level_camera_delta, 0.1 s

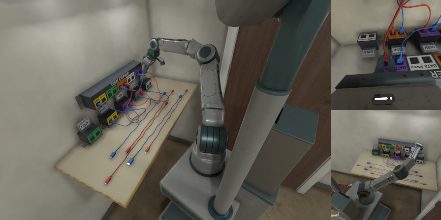R -165 473 1041, -46 86 22, -42 0 -91, 10. Base. Camera 676, -3 62 78, 100 4 0

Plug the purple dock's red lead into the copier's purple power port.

R493501502500500500490 B500500500
